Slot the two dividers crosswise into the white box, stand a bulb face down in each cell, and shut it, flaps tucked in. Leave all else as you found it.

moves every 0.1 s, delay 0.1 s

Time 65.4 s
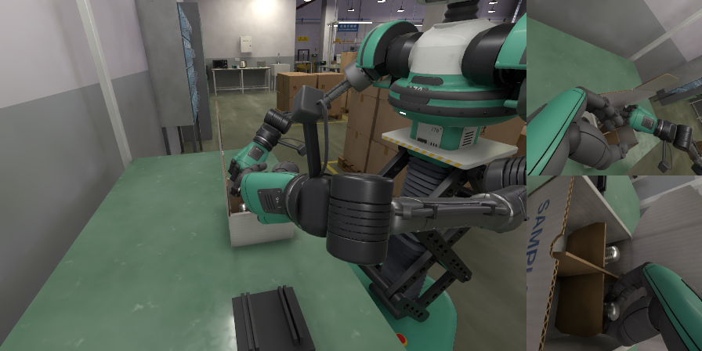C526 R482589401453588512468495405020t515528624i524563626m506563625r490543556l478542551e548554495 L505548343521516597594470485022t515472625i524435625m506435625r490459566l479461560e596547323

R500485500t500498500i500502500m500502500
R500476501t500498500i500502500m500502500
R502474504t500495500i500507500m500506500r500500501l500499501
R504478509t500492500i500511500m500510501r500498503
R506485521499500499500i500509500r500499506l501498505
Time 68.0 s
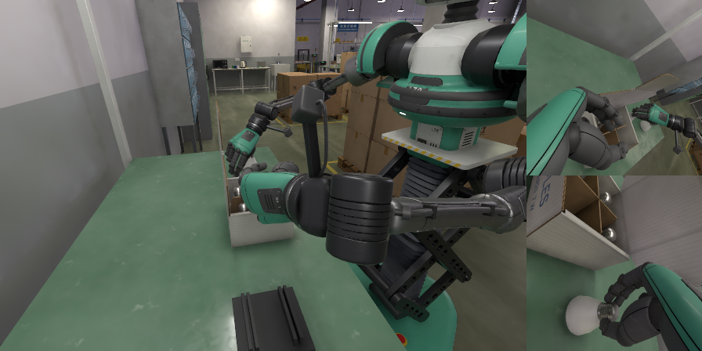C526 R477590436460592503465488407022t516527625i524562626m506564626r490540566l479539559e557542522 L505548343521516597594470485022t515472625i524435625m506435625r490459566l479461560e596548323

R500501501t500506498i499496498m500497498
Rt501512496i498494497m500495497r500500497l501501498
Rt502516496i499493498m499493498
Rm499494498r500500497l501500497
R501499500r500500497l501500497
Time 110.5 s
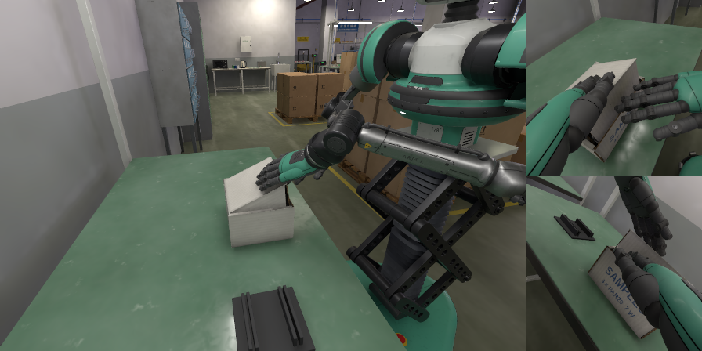C526 R534592404479593470432464437030t555604574i526644597m504653602r483643601l460623585e578561519 L524576382522589539589498454030t555396574i527357597m504347602r482355597l460378585e608543312

R519493486496492503500 L506521501498501507500l500500501
R523491481495490504500r500503497 L506522501499500507500
R525490480496489504500r500502497 L504520500499500506500r500504504l500499500
R523491482496490504500e497503495 L502517501499500505500r501505505
R519493486496492503500 L502514501499500503500r501504504
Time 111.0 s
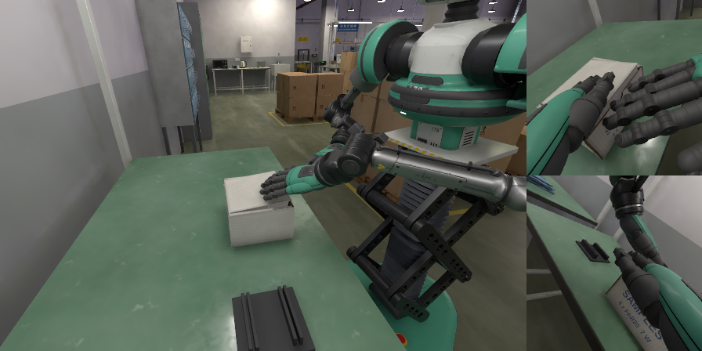C526 R545587395479589460446455429030t555604574i526644597m504653602r483645598l460623585e579563517 L526587382511593536588508454030t555396574i527357597m504347602r482356599l460377585e614546311

R513495490497494502500r500501498 L502511500499500501500r501502502l500499499
R506497495r500501498 Lr500502502l500499498
R502499498 Ll500500499
Lr499504504
Lr499505505l499500500
hold
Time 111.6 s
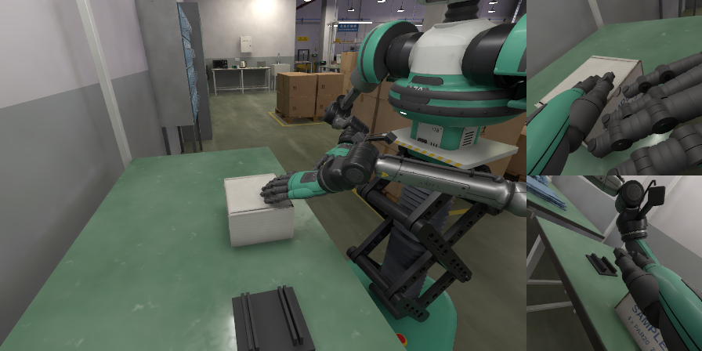C526 R550586391479587456452451427030t555604574i526644597m504653602r483642601l460623585e578564515 L526590382507593536588511454030t555396574i527357597m504347602r483354596l461377585e616547311

Ll499500499
R499500500 Lr498505505
hold
Lr498505506l499500499
Lr498504505l499500498
Lr498505505l499500498
Lr499505506l499499497
L501498500l499498496
L501488499l499498495
L502478494r499505505l499497494
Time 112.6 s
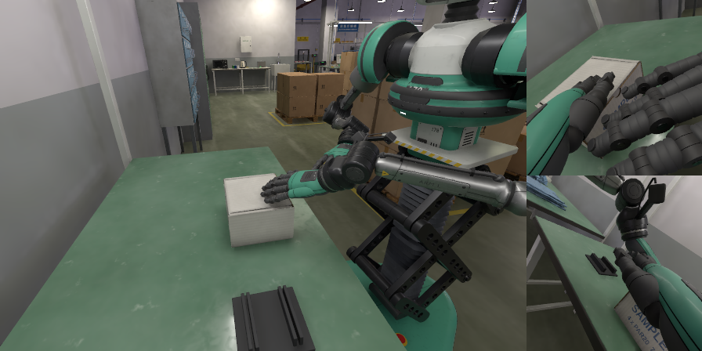C526 R550586391479587456452451427030t555604574i526644597m504653602r483642601l460623585e578564515 L526589382507593535588511454030t555396574i527357597m504347602r482356598l460377586e616547311

R500500501 L504472487r500502501l500499498
L509470478r501497496
L512468469r501495495l500499499
L513468465500500499500l500499499
L513469466
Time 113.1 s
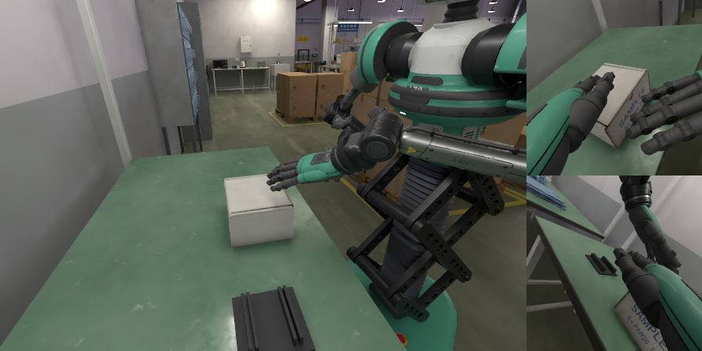C526 R550586391479587456452451427030t555604574i526644597m504653602r483642601l460623585e578564516 L530573371508593535588510454030t555396574i527357597m504347602r482356598l460377585e621540306

L511474472500500499500l500499498
R500500500 L508481479
L504489487
L502495495l500499499
L500499499
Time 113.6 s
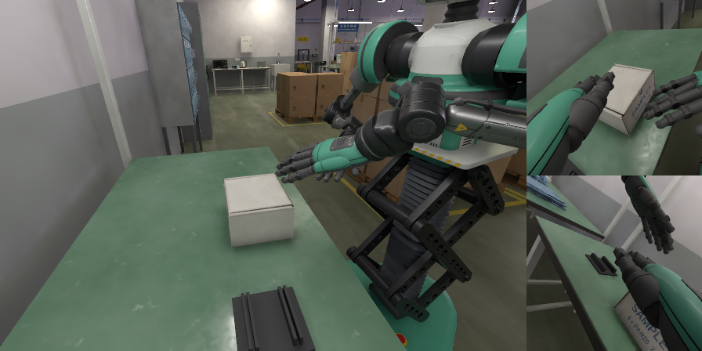C526 R550586391479587456452451427030t555604574i526644597m504653602r483642601l460623585e578564515 L535563360509593535588509454030t555396574i527357597m504347602r482355597l460377586e628532301

hold
Ll500499498
hold
hold
Ll500499499
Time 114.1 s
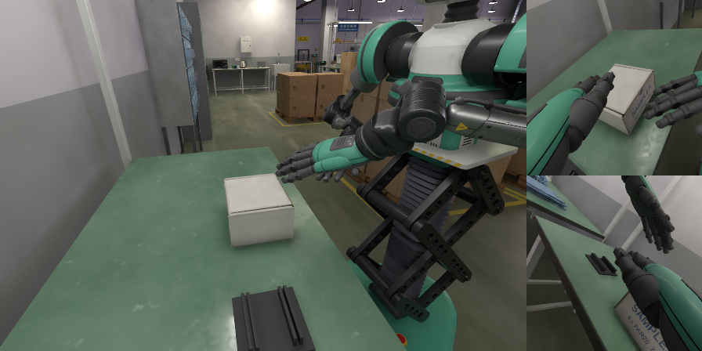C526 R550586391479587456452451427030t555604574i526644597m504653602r483642601l460623585e578564515 L535563360509593535588508454030t555396574i527357597m504347602r482355597l460378586e628532301

hold
hold
Ll499498498
hold
hold
hold
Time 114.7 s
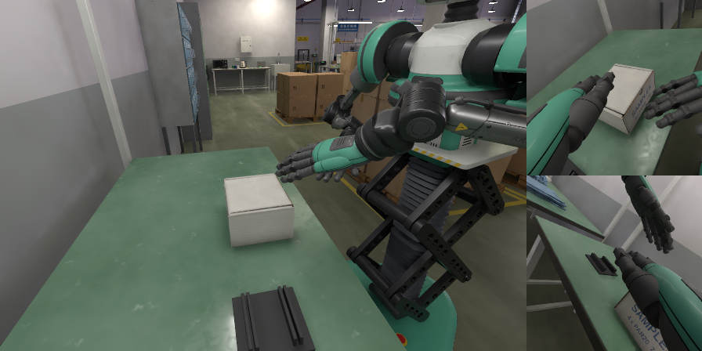C526 R550586391479587456452451427030t555604574i526644597m504653602r483642601l460623585e578564515 L535563360509593535588509454030t555396574i527357597m504347602r482355597l460376585e628532301

hold
hold
hold
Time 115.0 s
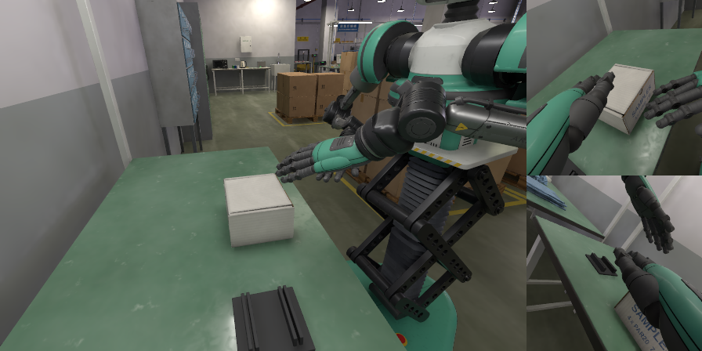C526 R550586391479587456452451427030t555604574i526644597m504653602r483642601l460623585e578564515 L535563360509593535588509454030t555396574i527357597m504347602r482355597l460376585e628532301

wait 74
Rr499502497
hold
hold
hold
Rr500503497
hold
Rr500503496
Rr500502497
Rr500500499
hold
Rr500499501
hold
hold
hold
hold
hold
hold
hold
hold
hold
hold
hold
hold
hold
hold
hold
hold
hold
hold
hold
hold
hold
hold
hold
hold
hold
hold
hold
hold
hold
hold
hold
hold
hold
hold
hold
hold
hold
hold
hold
hold
hold
hold
hold
hold
hold
hold
hold
hold
hold
hold
hold
hold
hold
hold
done
